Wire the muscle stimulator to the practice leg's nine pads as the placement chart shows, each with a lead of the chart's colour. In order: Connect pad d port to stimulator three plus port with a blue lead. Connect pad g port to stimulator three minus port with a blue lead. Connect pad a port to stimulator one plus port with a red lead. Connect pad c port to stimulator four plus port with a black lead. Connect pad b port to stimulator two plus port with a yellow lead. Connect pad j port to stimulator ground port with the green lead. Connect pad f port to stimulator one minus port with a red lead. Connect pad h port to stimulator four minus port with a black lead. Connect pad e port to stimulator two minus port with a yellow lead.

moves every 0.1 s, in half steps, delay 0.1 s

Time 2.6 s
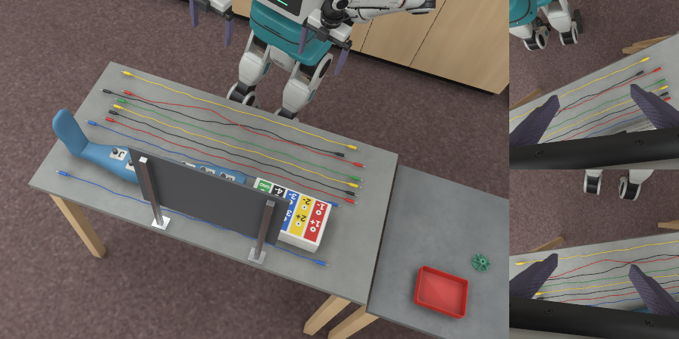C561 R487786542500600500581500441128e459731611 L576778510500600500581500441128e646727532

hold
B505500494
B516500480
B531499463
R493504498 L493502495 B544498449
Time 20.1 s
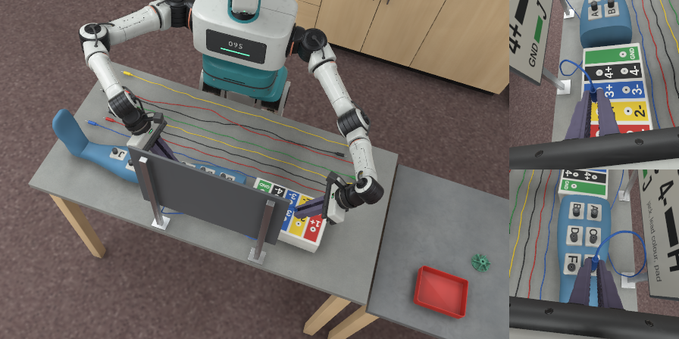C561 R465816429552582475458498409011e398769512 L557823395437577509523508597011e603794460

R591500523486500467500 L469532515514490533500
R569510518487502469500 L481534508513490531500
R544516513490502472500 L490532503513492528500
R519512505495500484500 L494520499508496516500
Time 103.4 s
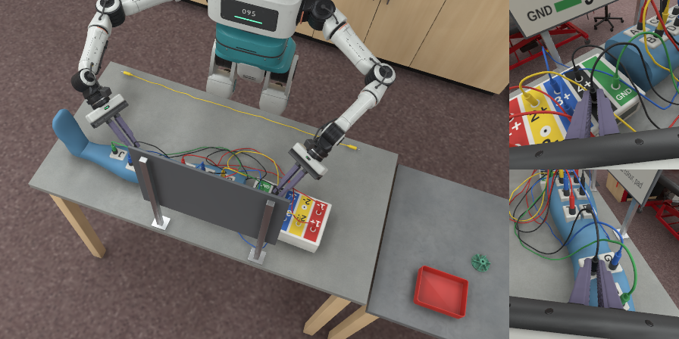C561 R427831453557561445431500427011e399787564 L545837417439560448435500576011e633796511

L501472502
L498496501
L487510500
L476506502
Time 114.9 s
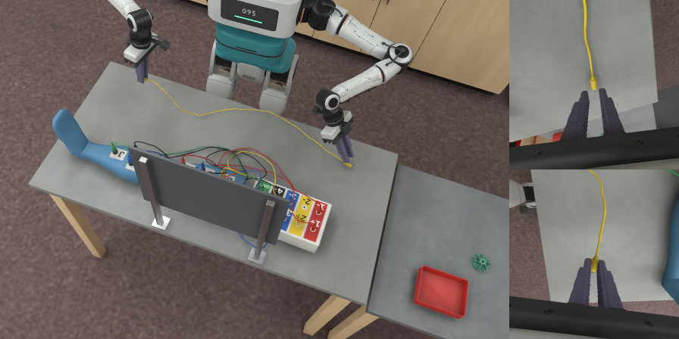C561 R426822520490599497455493411011e393765585 L614850461544583466561500579019e647785525

hold
hold
hold
L508522494499500498500
L515542490497502497500
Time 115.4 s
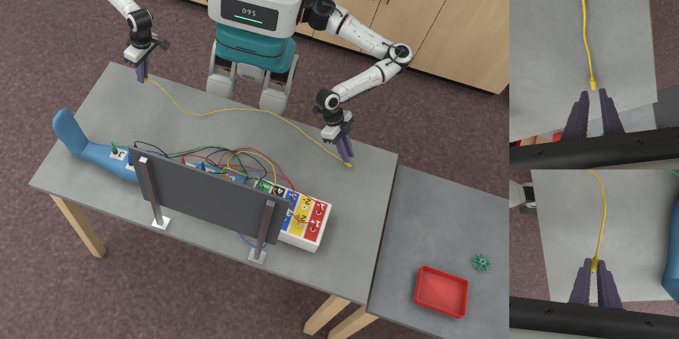C561 R426822520490599497455493411011e393765585 L614850461544583465561500579019e647785525

L511542494
L503528497
L498514501
hold
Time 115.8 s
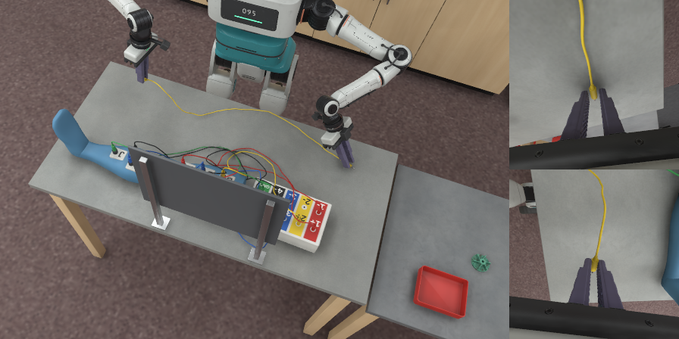C561 R426822520490599497455493411011e393765585 L616858460545582464562500579019e647787525

hold
L500500500500500500481
hold
hold
hold
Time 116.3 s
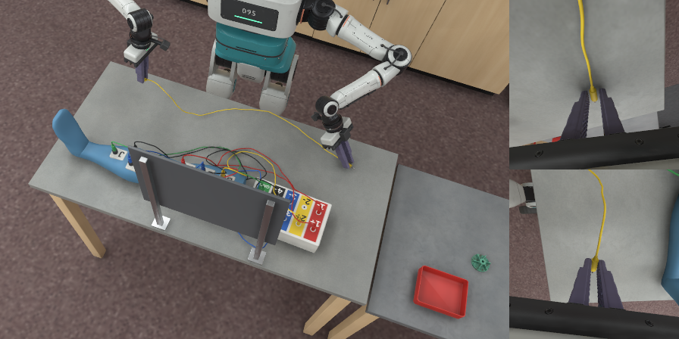C561 R426822520490599497455493411011e393766585 L616858460545582464562500579011e647787525

R502496499499500498500 L498496501498498501500
R507476489496502493500 L492470506499492511500
R511454478493504488500 L488438510501486523500
R512438464490504485500 L487416516500482528500
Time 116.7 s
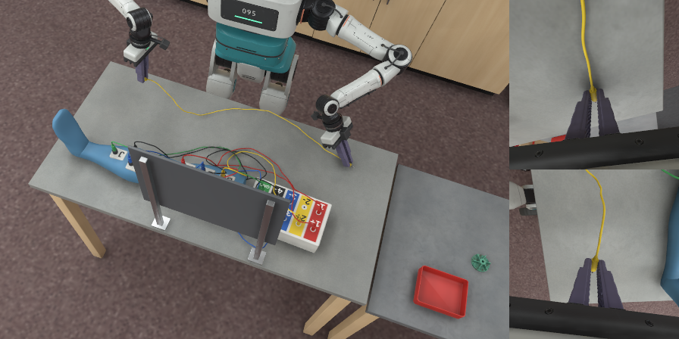C561 R427819518494600495454493412011e393765585 L615853461542584465559504581011e649785527

R514434450489504483500 L487406516500480531500
R516434440489504483500 L487400513500478531500
R516438435489504483500 L489398509500478531500
R515444430488504482500 L489398506500478531500
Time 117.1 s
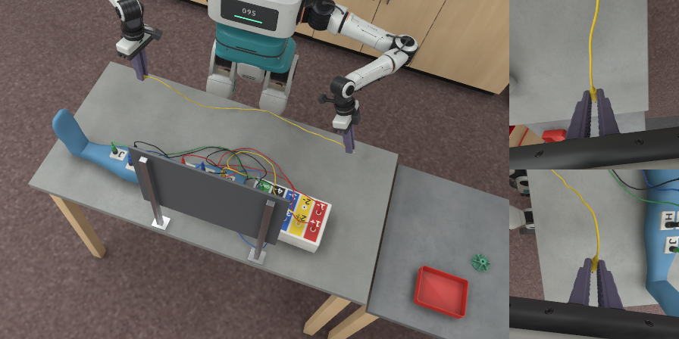C561 R430804507506599487450492414011e395761579 L612832464526592470543517589011e652780532

R516450428488504482500 L487400503500480531500
R516458425489504483500e519484464 L483400495501480530500
R518464421489504483500e522484461 L480402488501480530500e487478477
R521472418486504483500e521492462 L471408474498478530500
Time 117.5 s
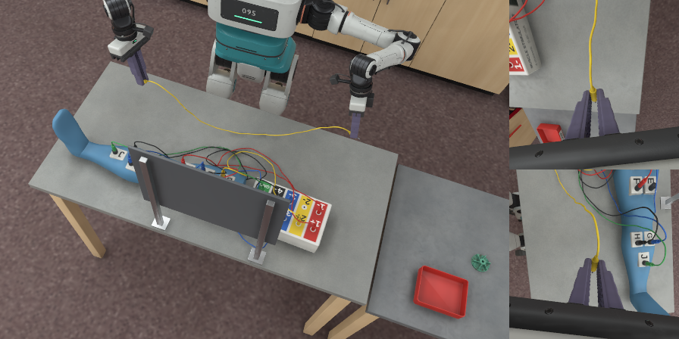C561 R434794491519596479446492416011e400757570 L609810464508596473524524594011e651776530

R524482419486506483500 L466418461498478530500
R525492417488506482500 L456444443500480531500
R527500416488504482500 L449470428497480531500
R528508418488504482500 L447498422497478531500
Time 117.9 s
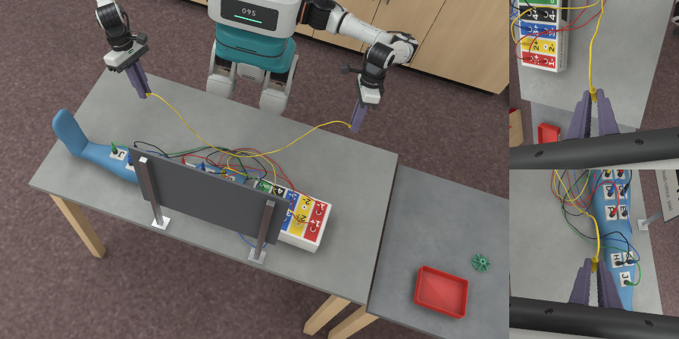C561 R439790473531590470442493419011e405758560 L600795454489596473502527596011e644772520

R531514421489506483500 L449518422497478531500
R533522424487506485500 L451536424497480531500
R534528428486504483500 L453544427497480531500
R534536431488504482500 L456550430497478531500
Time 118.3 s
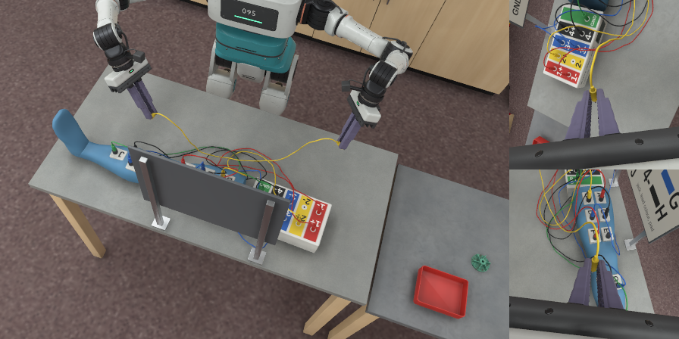C561 R445793458539584463439494421011e409761553 L591798439474592470483526595011e640774516

R534540434488504482500 L458556433497478531500
R536546437488506482500 L458560436497480531500
R537550441488506482500 L459562440497480531500
R538552446488504482500 L460564442497478531500
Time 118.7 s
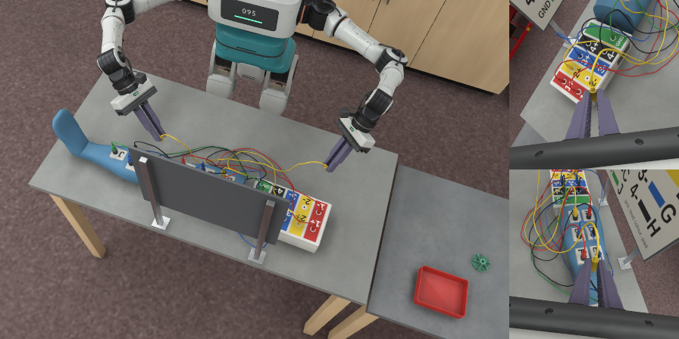C561 R453802443549575455436496423011e413770546 L581809425458584465463520591011e637780513

R538554448489504483500 L460566445497478531500e493532495
R536554452489506483500 L460568448497478531500e493534498
R534552459489506483500 L462564454497478531500e492536496
R527542470489504483500 L468554464497480528500
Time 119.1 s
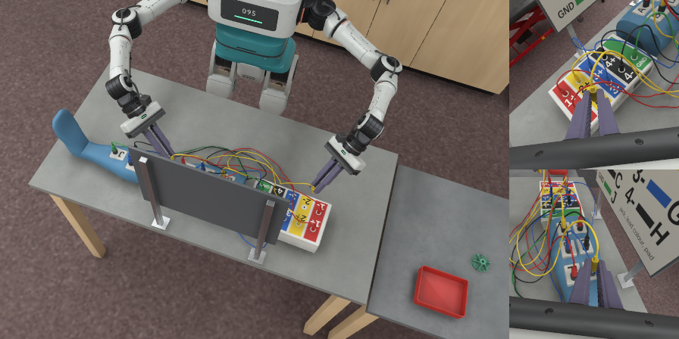C561 R461814432557564448433498426011e417780542 L572823413446572456445510583011e635787511

R519530479491502486500 L478542474497484525500
R508514491494502492500 L490524488497490515500
L497508497
L500500500500500500500
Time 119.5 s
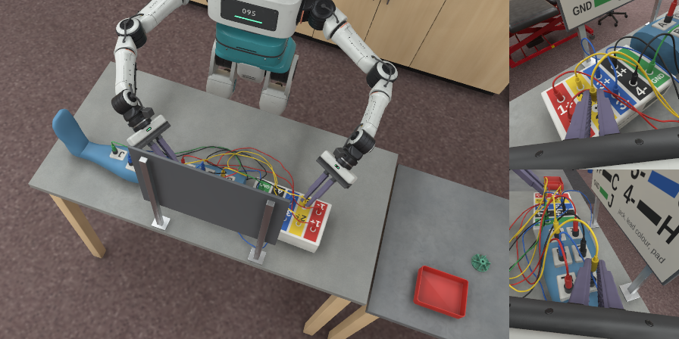C561 R465821427561554442431500427011e419788541 L567832407440561448435500576011e634794512

R500500500
hold
hold
hold
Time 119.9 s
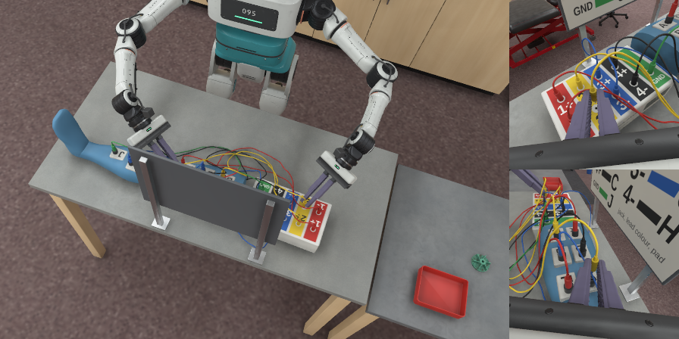C561 R465821427561554442431500427011e419788541 L567832407440561449435500576011e634794511

R496490501
R491484505
R490488513500500497500
R494502521
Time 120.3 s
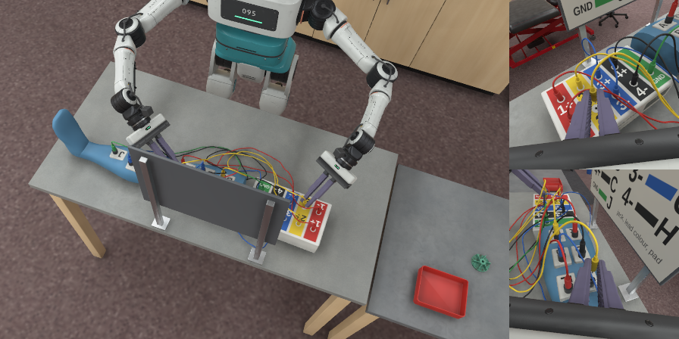C561 R464819427561554442431500427011e418787541 L567832407440561449435500576011e634794511

R497516515
R499522506
R499518496
R500512487
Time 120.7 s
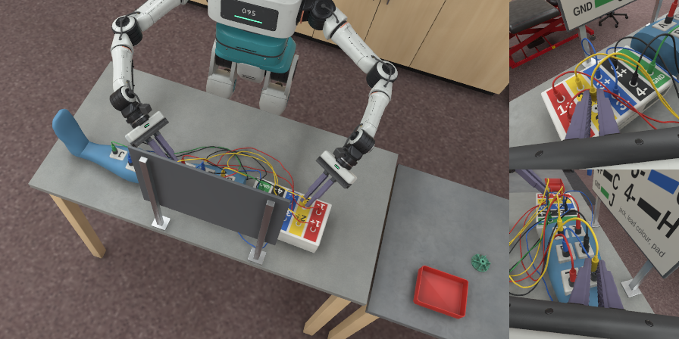C561 R463821430562554442431500427011e415789544 L567832407440561449435500576011e634794511

R502506477
R503502469
R501498463 L500500500
R501500466
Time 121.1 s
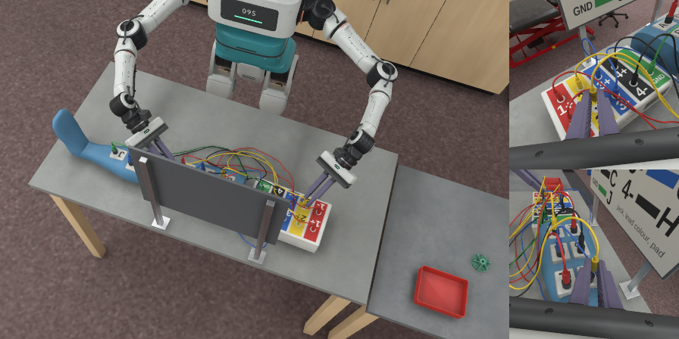C561 R464823425562553443432501427011e424789537 L567832407440561449435500576011e634794511

R500500482
R499498498
R497496518
R498496533
